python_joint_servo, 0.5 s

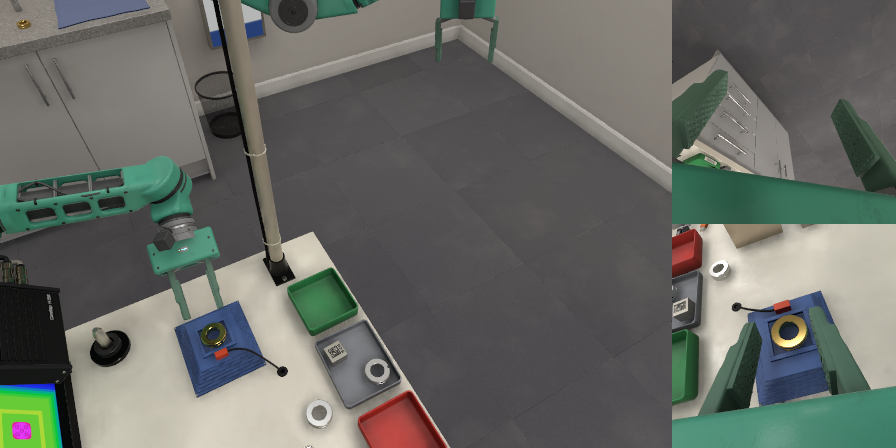R joints -38 -50 12 120 89 103 64, 266 -288 994, 54 -66 -52, -77 -63 0, 47. L joints 20 40 9 65 136 140 -159, 606 409 1144, 13 -13 -98, 99 3 13, 104. Torso joints 483. Base. Camera 612 -616 1711, -19 62 -76, 96 28 -1
right.servo_j([-0.670, -0.876, 0.215, 2.089, 1.554, 1.792, 1.124])
right.gripper.move(0.047)
left.servo_j([0.341, 0.695, 0.163, 1.132, 2.374, 2.446, -2.772])
left.gripper.move(0.104)
torso.move(0.483)
base.move(0.000, 0.000, 0.000)

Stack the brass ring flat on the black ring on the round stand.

right.servo_j([-0.662, -0.872, 0.212, 2.083, 1.562, 1.770, 1.130])
right.gripper.move(0.056)
